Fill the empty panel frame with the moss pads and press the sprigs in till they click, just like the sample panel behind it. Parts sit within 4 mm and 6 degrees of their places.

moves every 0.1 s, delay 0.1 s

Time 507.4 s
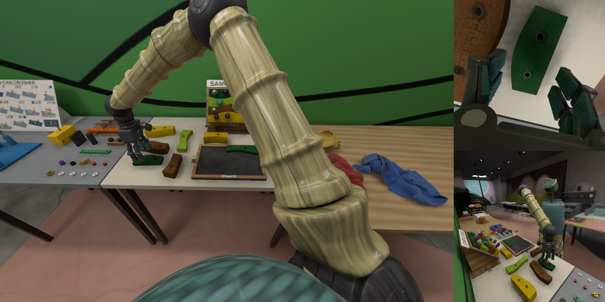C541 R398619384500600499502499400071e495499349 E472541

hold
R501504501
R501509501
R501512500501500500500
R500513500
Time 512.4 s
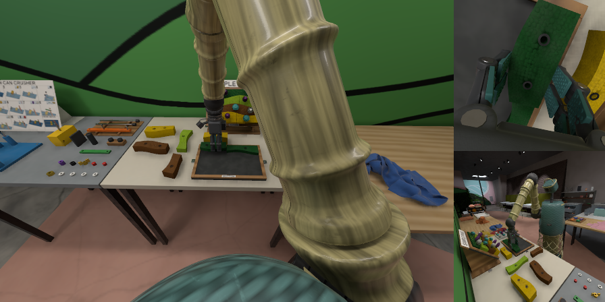C541 R486620401500600500503500600059e497474320 E472541

R500504500
R500504500
R500504500
R500504500
R499504500
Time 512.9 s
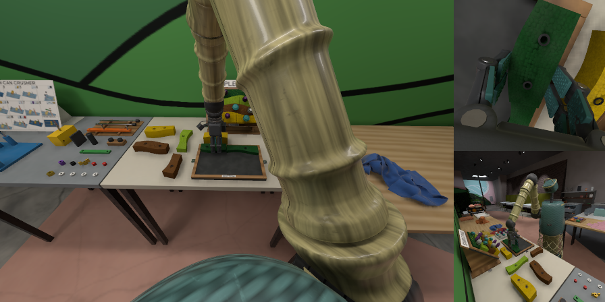C541 R487623401500600500503500600059e497475322 E472541

R499505500
R500505500
R500503500
R500501500
R500501500500500500500
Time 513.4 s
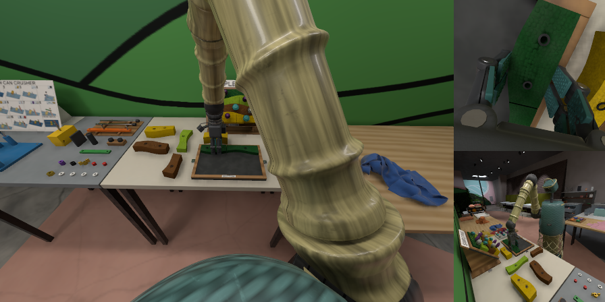C541 R486625401500600500502500600059e496476323 E472541

hold
hold
R500500500500500500515
R500499500500500500508
hold
R499497500
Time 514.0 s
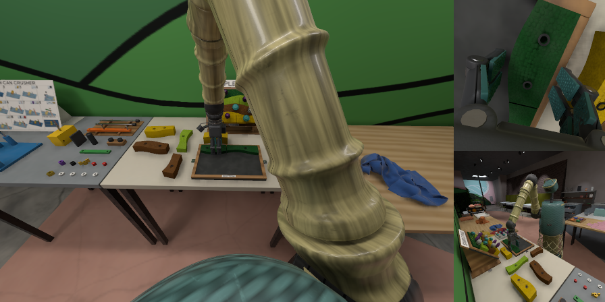C541 R486624401500600500502500600067e496476323 E472541

R499492500500499500500
R497486501500497500500
R491478504500491501500
R482473509501484500500
R472479514500474500500
